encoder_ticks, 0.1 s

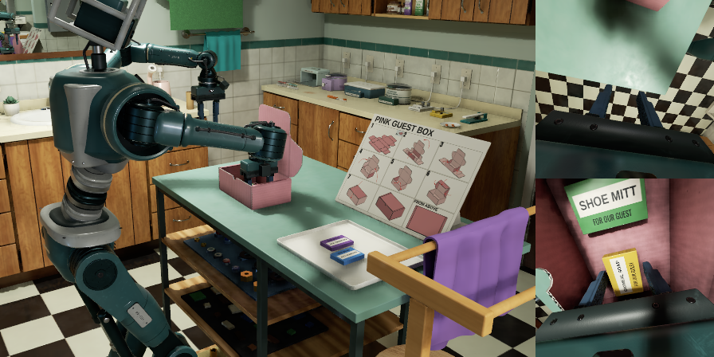R joints 77 19 -92 83 -102 82 -22, 485 -53 16, 0 0 -100, 100 -5 0, 62. L joints 117 49 -116 94 -73 85 -51, 487 276 197, -1 0 -100, -100 2 1, 44. Torso joints 413. Base. Camera -438 -1459 641, 53 78 -32, 83 -56 0
2919,2269,1003,2997,886,2985,1794,62,3376,2607,733,3112,1220,3016,1465,44,413,0,0,2048

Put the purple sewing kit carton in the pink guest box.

2921,2271,1003,3001,887,2986,1796,63,3376,2607,733,3112,1220,3016,1465,44,413,0,0,2048
